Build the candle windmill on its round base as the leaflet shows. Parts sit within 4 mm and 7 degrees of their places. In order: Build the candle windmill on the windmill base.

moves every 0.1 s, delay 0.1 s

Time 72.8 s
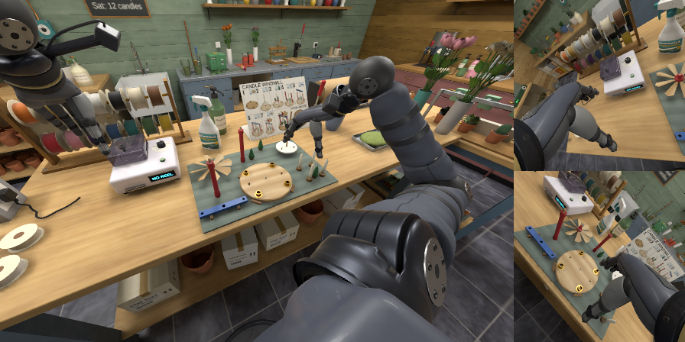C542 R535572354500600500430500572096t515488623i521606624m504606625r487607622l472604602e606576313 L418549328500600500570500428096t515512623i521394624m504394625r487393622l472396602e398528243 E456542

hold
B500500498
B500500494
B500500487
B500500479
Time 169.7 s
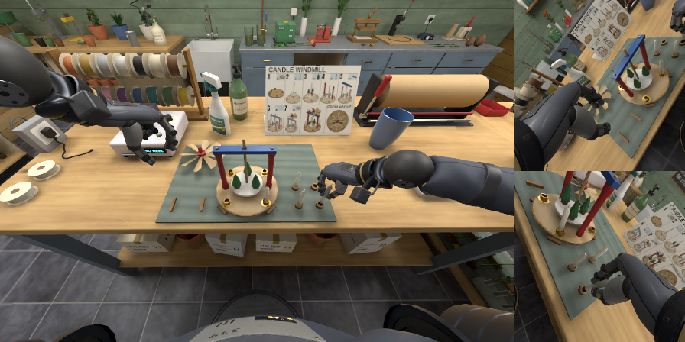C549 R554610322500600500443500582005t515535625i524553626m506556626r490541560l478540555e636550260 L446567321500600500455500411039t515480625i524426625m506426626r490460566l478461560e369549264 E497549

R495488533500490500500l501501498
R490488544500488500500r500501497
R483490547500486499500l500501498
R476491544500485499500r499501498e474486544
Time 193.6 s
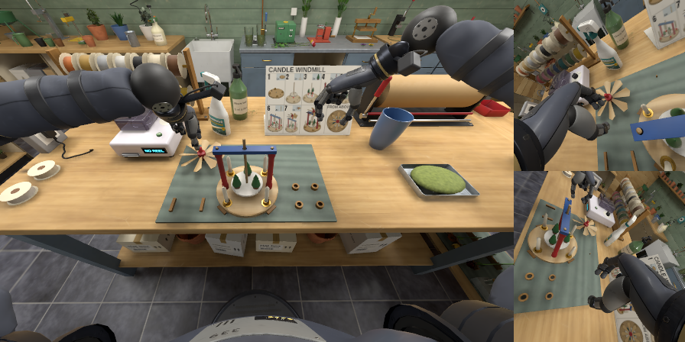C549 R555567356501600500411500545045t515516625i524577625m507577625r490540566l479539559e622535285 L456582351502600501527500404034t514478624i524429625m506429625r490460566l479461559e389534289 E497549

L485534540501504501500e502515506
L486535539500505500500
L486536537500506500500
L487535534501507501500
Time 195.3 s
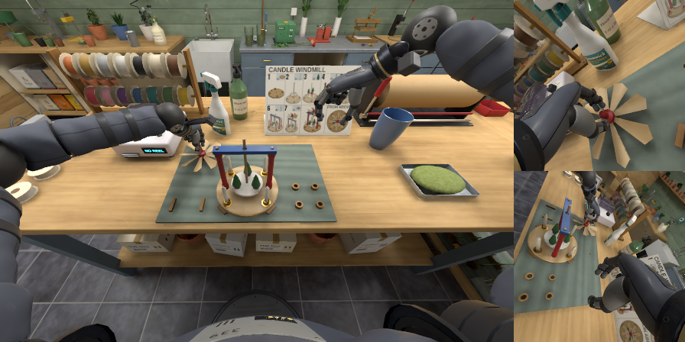C549 R555567356501600500411500545045t515516625i524577625m507577625r490540566l479539559e622535285 L446612377500600500508500400023t515473624i524435625m506435625r490460566l479461559e392550294 E497549

Lt500496500i500505500m500505500
Lt500496500i500505500m500505500
L500500500t500496500i500505500m500505500
Lt500498500i500505500m500501500
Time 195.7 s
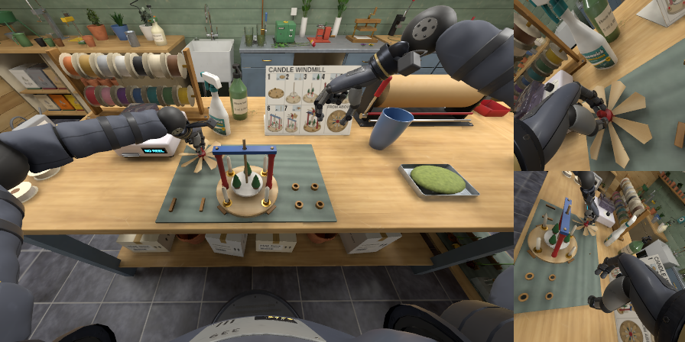C549 R555567356501600500411500545045t515516625i524577625m507577625r490540566l479539559e622535285 L446614377500600500508500400012t515468624i524441625m506441626r490460566l479461559e392551294 E497549

Li500501499m500501499
L500499500t500493498i499502499m500503498r500499498l500500499
L500494500t500492498m500504498r500500497l501500497
L500488500i499503499m500505498
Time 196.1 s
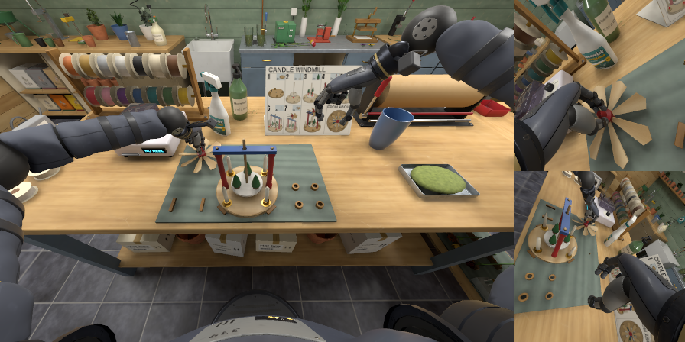C549 R555567356501600500411500545045t515516625i524577625m507577625r490540566l479539559e622535285 L446614377500600500508500400010t515467625i524443625m507442625r490460566l479461559e392551294 E497549

L500485500r500500497
L500485499r500500497l500500498
L500489500r500500497l500500498
L500495500
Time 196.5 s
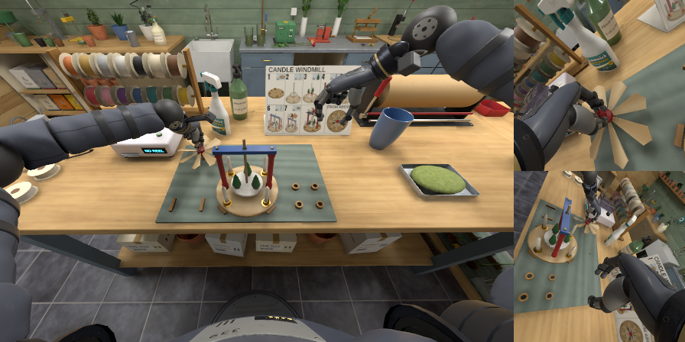C549 R555567356501600500411500545045t515516625i524577625m507577625r490540566l479539559e622535285 L446608377500600500508500400009t515467624i524443625m507442625r490460562l479461556e392548294 E497549

L500499500t501493498r500499497l500499498
hold
hold
L500487499t500493498r499499499l500499499
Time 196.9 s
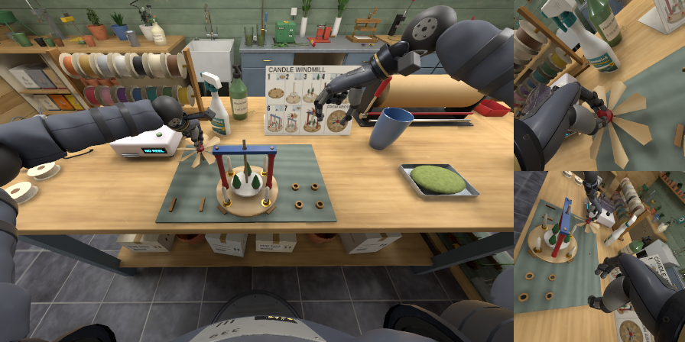C549 R555567356501600500411500545045t515516625i524577625m507577625r490540566l479539559e622535285 L446607377500600500508500400009t516467624i524443625m507442625r491460559l479460554e392548294 E497549

L501474499
L504461497e501480498
L508453494499500500500e503475498
L513449491e505476499
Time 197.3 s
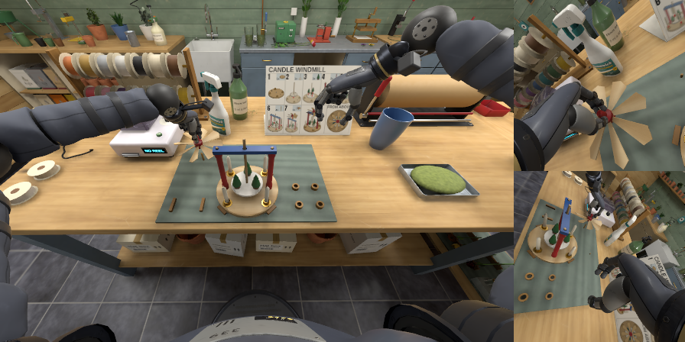C549 R555567356501600500411501545045t515516625i524577625m507577625r490540566l479539559e622535285 L446597376500600500508500400009t515467624i524443625m507442625r490459558l478459553e392543293 E497549

L517450488e506479500
L521454484499500500500e508477500
L525458481e511476501
L528461478499499500500
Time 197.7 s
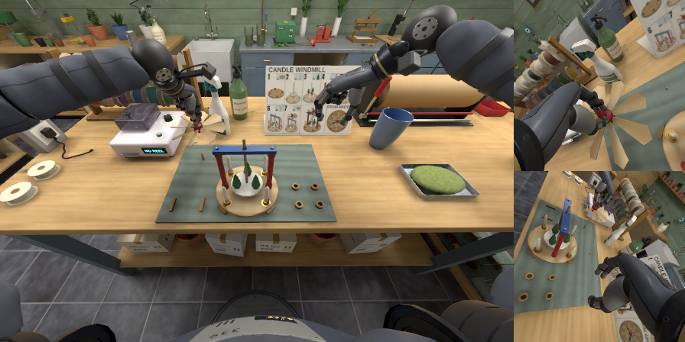C549 R555567356501600500411500545045t515516625i524577625m507577625r490540566l479539559e622535285 L453575371500600499508499400009t515467624i524443625m507442625r490459558l478459553e394533293 E497549

L532464476499499499500
L535470473
L536475471498500500500
L538483469e521480504
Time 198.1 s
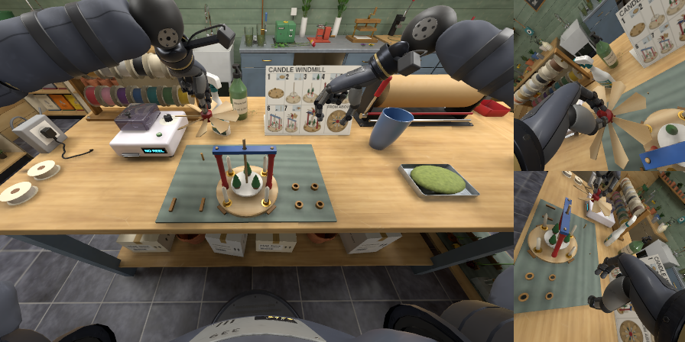C549 R555567356501600500411501545045t515516625i524577625m507577625r490540566l479539559e622535285 L467560360501600498509498400009t515467624i524443625m507442625r490459558l478459553e400524294 E497549

L540490467499499500500
L541496466499499499500
L538502468
L528507476498500500500
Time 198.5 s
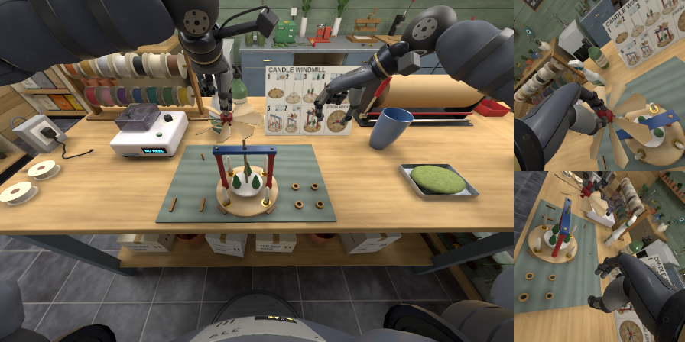C549 R555567356501600500411501545045t515516625i524577625m507577625r490540566l479539559e622535285 L484555346501600497510497401009t515467624i524443625m507442625r490459558l478459553e410516296 E497549

L517510486
L507510494
L501508499
L499505500
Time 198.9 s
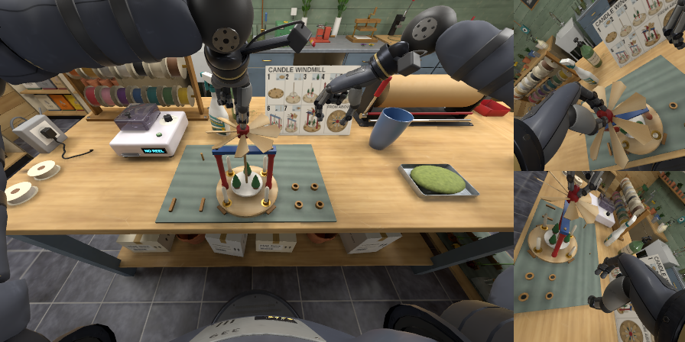C549 R555567356500600500411500545045t515516625i524577625m507577625r490540566l479539559e622535285 L493558339501600495510495401009t515467624i524443625m507442625r490459558l478459553e416516299 E497549

hold
L500501500
hold
L500500500
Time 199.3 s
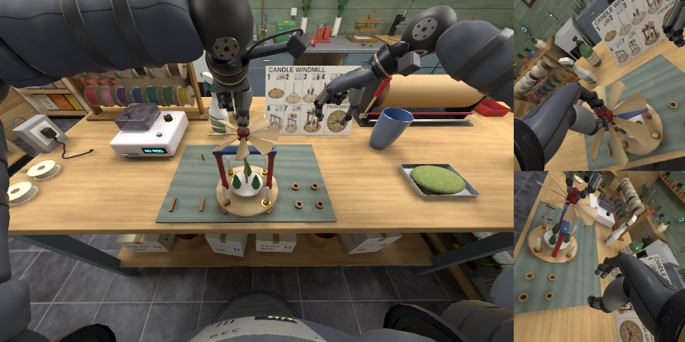C549 R555567356501600500411500545045t515516625i524577625m507577625r490540566l479539559e622535285 L493560339501600495510495401009t515467624i524443625m507442625r490459558l478459553e416516299 E497549

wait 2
L500500499
L500501499
L500503499
L500504500
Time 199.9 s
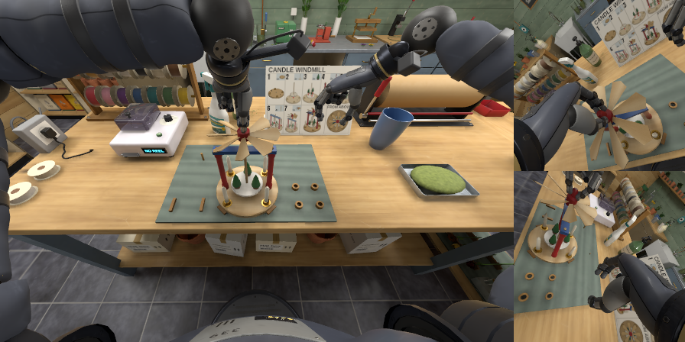C549 R555567356501600500411500545045t515516625i524577625m507577625r490540566l479539559e622535285 L493560338501600495510495401009t515467624i524443625m507442625r490459558l478459553e416517299 E497549

L500504500
L500503500
Le500497498
hold
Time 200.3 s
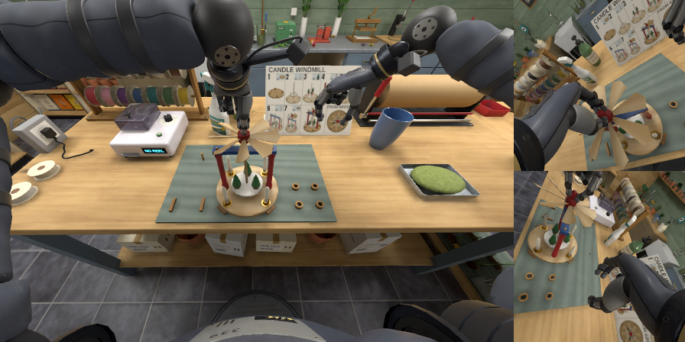C549 R555567356501600500411500545045t515516625i524577625m507577625r490540566l479539559e622535285 L493562338501600495510495401009t515467624i524443625m507442625r490459558l478459553e416517299 E497549

hold
hold
L500506500
L500512500
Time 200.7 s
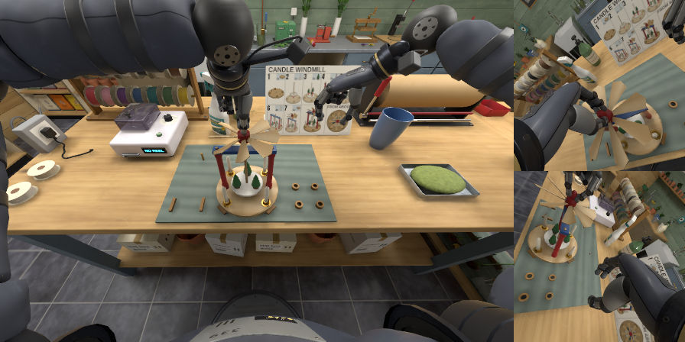C549 R555567356501600500411500545045t515516625i524577625m507577625r490540566l479539559e622535285 L493562339501600495510495401009t515467624i524443625m507442625r490459558l478459553e416516299 E497549

L500510499
hold
L499500500
hold
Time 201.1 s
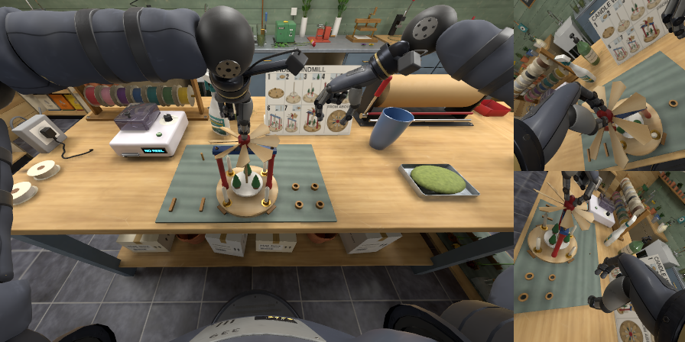C549 R555567356501600500411500545045t515516625i524577625m507577625r490540566l479539559e622535285 L493565338501600495510495401009t515467624i524443625m507442625r490459558l478459553e415518300 E497549

L500500500
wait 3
Lt500496499i500501500m499502500
Lt500499500i500501500m500501500
Lt500502500i500499500m500499500
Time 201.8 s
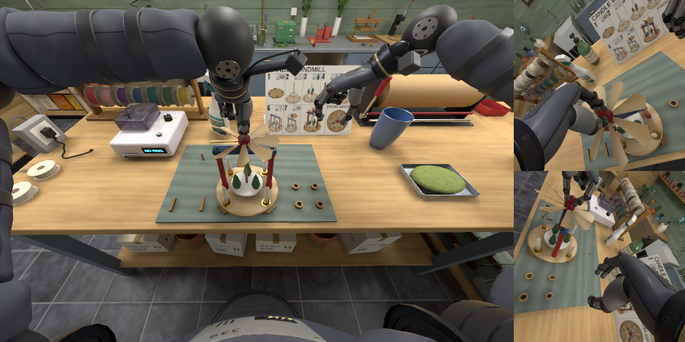C549 R555567356501600500411500545045t515516625i524577625m507577625r490540566l479539559e622535285 L493565338501600495510495401009t515467624i524443625m507442626r490459558l478459553e415518300 E497549

L500498500t500503500i500497500m501497500
L500490500t500504500i500496500m500496500
L499482499t500507500i500491500m500491500r500500502l500500501
L496483499t500515500i500484500m500484500r500500503l500500503
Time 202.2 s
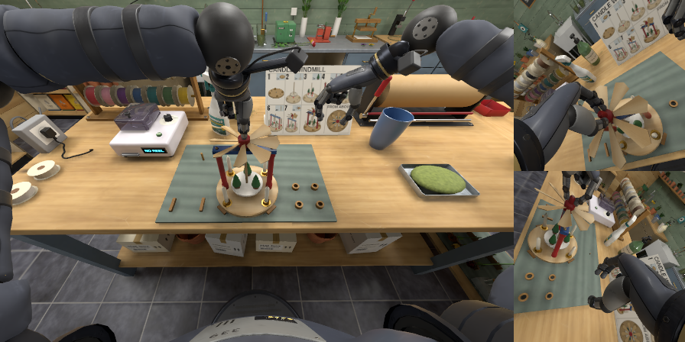C549 R555567356501600500411500545045t515516625i524577625m507577625r490540566l479539559e622535285 L493564339501600495510495401015t515470625i524440626m507439626r490459558l478459553e415517299 E497549

L490488499t500512500i500485500r500500504l501502505
L477494498501501500500r500500504l501502504
L464500497
L455505497502502500500r500500502l500500502e459509480
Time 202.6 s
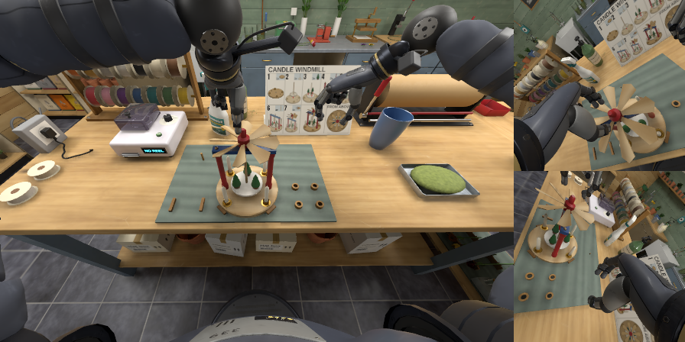C549 R555567356500600500411500545045t515516625i524577625m507577625r490540566l479539559e621535285 L488558338501600496510496401043t515483625i524424626m507424626r490459562l479460557e410516297 E497549

L451508496502502500500r500500502l500500502
L451511495502502500500m499500500
L453513495502502501500
L453512497r500501501
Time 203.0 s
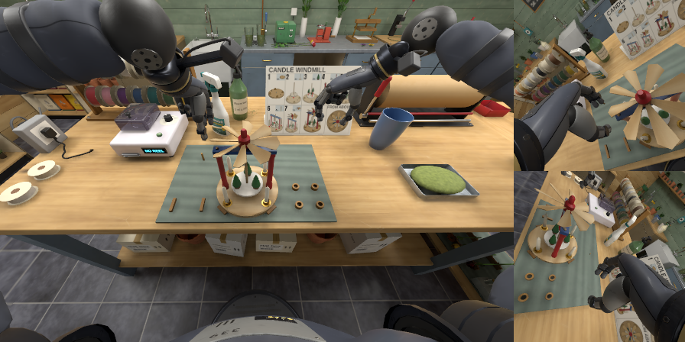C549 R555567356500600500411500545045t515516625i524577625m507577625r490540566l479539559e622535285 L468562337501600499507499400045t515484625i524423626m507423626r490459565l478461559e392523287 E497549

L454510499e468517469
L464507499500501500500
L476504499
L489502500
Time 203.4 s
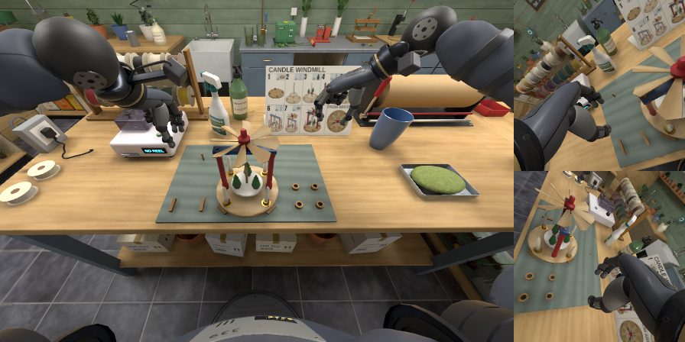C549 R555567356501600500411500545045t515516625i524577625m507577625r490540566l479539559e622535285 L449566336501600500505500400045t515484625i524423626m506423626r490460566l478461560e378530274 E497549

hold
hold
hold
hold
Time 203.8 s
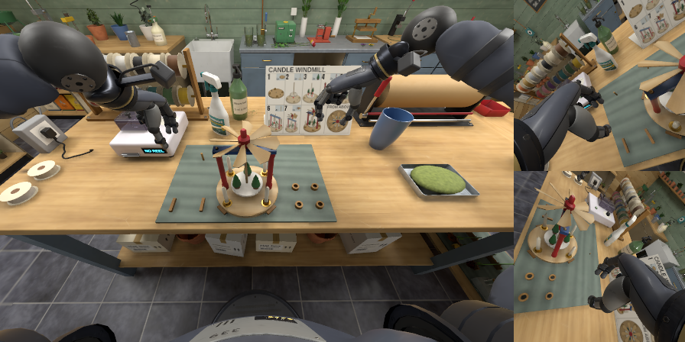C549 R555567356500600500411500545045t515516625i524577625m507577625r490540566l479539559e622535285 L446567336500600500505500400045t515484625i524423626m506423626r490460566l478461560e376532272 E497549

hold
hold
hold
hold
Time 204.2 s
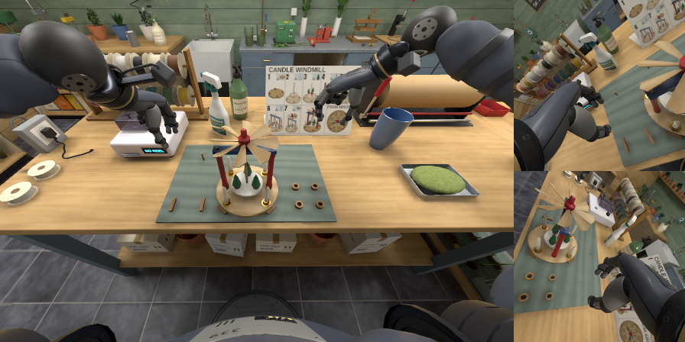C549 R555567356501600500411500545045t515516625i524577625m507577625r490540566l479539559e622535285 L446567336500600500505500400045t515484625i524423626m506423626r490460566l478461560e377532272 E497549

hold
hold
hold
hold
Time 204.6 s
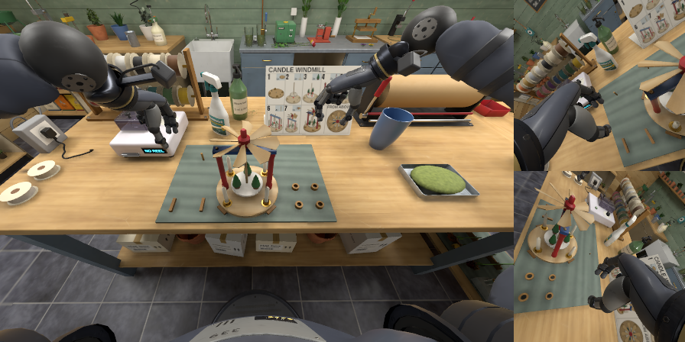C549 R555567356501600500411500545045t515516625i524577625m507577625r490540566l479539559e622535285 L446567336500600500505500400045t515484625i524423626m506423626r490460566l478461560e377532272 E497549

hold
hold
hold
hold
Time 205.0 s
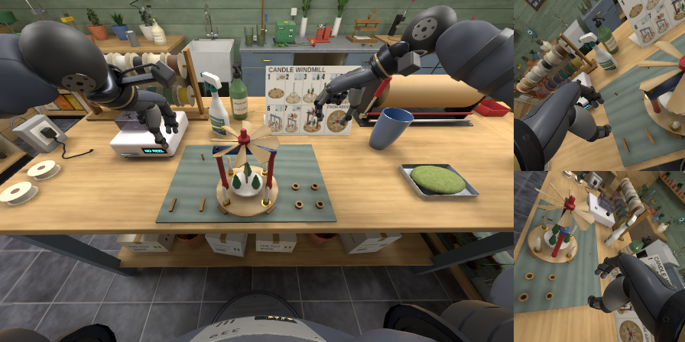C549 R555567356501600500411500545045t515516625i524577625m507577625r490540566l479539559e622535285 L446567336500600500505500400045t515484625i524423626m506423626r490460566l478461560e377532272 E497549

done
